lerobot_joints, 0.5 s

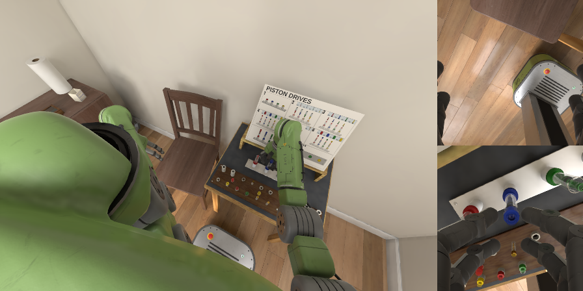R joints -22 8 44 50 133 130 -93, 533 -17 122, 0 0 -100, -38 -92 0, 22, tips 18 -19 147, 18 19 147, -18 19 147, -18 -19 147. L joints 60 -35 86 61 57 -144 117, 259 504 184, 0 0 -100, 51 -86 0, 126, tips 18 74 147, 18 -74 147, -18 -74 147, -18 74 147. Torso joints 761. Base. Camera 95 35 827, 49 26 -84, 47 -88 0
{"right_j1.pos": -21.7, "right_j2.pos": 8.3, "right_j3.pos": 44.5, "right_j4.pos": 50.5, "right_j5.pos": 133.3, "right_j6.pos": 129.5, "right_j7.pos": -92.7, "right_grip.pos": 17, "right_thumb_x.pos": 18.3, "right_thumb_y.pos": -18.7, "right_thumb_z.pos": 146.7, "right_index_x.pos": 18.4, "right_index_y.pos": 19.0, "right_index_z.pos": 146.5, "right_middle_x.pos": -18.4, "right_middle_y.pos": 18.9, "right_middle_z.pos": 146.8, "right_ring_x.pos": -18.4, "right_ring_y.pos": -18.8, "right_ring_z.pos": 146.6, "left_j1.pos": 60.1, "left_j2.pos": -35.4, "left_j3.pos": 85.5, "left_j4.pos": 60.7, "left_j5.pos": 57.0, "left_j6.pos": -143.7, "left_j7.pos": 117.2, "left_grip.pos": 100, "left_thumb_x.pos": 18.4, "left_thumb_y.pos": 74.0, "left_thumb_z.pos": 146.6, "left_index_x.pos": 18.4, "left_index_y.pos": -74.1, "left_index_z.pos": 146.5, "left_middle_x.pos": -18.4, "left_middle_y.pos": -74.1, "left_middle_z.pos": 146.5, "left_ring_x.pos": -18.4, "left_ring_y.pos": 74.1, "left_ring_z.pos": 146.5, "t1.pos": 760.9, "forward.pos": 0.0, "left.pos": 0.0, "turn_left.pos": 0.0}

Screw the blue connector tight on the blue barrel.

{"right_j1.pos": -19.8, "right_j2.pos": 4.6, "right_j3.pos": 53.3, "right_j4.pos": 43.0, "right_j5.pos": 135.6, "right_j6.pos": 125.8, "right_j7.pos": -151.7, "right_grip.pos": 17, "right_thumb_x.pos": 18.3, "right_thumb_y.pos": -18.6, "right_thumb_z.pos": 146.7, "right_index_x.pos": 18.4, "right_index_y.pos": 19.1, "right_index_z.pos": 146.9, "right_middle_x.pos": -18.4, "right_middle_y.pos": 19.2, "right_middle_z.pos": 146.9, "right_ring_x.pos": -18.4, "right_ring_y.pos": -18.4, "right_ring_z.pos": 146.9, "left_j1.pos": 60.1, "left_j2.pos": -35.3, "left_j3.pos": 85.5, "left_j4.pos": 60.7, "left_j5.pos": 57.0, "left_j6.pos": -143.7, "left_j7.pos": 117.2, "left_grip.pos": 100, "left_thumb_x.pos": 18.4, "left_thumb_y.pos": 74.0, "left_thumb_z.pos": 146.6, "left_index_x.pos": 18.4, "left_index_y.pos": -74.1, "left_index_z.pos": 146.5, "left_middle_x.pos": -18.4, "left_middle_y.pos": -74.1, "left_middle_z.pos": 146.5, "left_ring_x.pos": -18.4, "left_ring_y.pos": 74.1, "left_ring_z.pos": 146.5, "t1.pos": 760.9, "forward.pos": -0.1, "left.pos": 0.0, "turn_left.pos": 0.0}
